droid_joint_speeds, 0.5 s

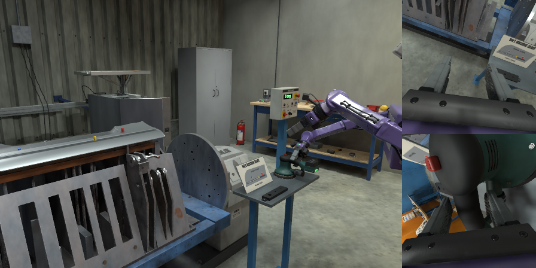R joints 68 59 88 72 124 57 -12, 594 -291 107, 28 69 -67, -22 -63 -74, 62. L joints 151 88 53 128 55 79 15, 515 330 441, 76 -8 -64, -10 -99 0, 60. Torso joints 830. Base. Camera 305 1608 710, 44 -87 -22, -89 -45 0

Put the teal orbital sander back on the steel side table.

[0.32, 0.35, 0.00, 0.25, -0.19, 0.35, 0.10, 0.34, 0.00, 0.00, 0.00, -0.01, 0.00, -0.01, 0.00, 0.36, 0.000, 0.000, 0.000, 0.000]
